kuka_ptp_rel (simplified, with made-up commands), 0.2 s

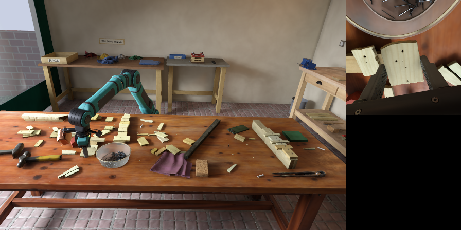R joints 16 34 66 -4 88 65, 911 -263 833, -15 -2 -99, 98 16 -15, 57. Base. Camera 1891 183 1543, -90 1 -44, 0 100 4

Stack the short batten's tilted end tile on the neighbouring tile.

PTP_REL {A1 0.41, A2 -1.97, A3 2.19, A4 1.19, A5 -3.55, A6 -8.90}
GRIP(47.4)
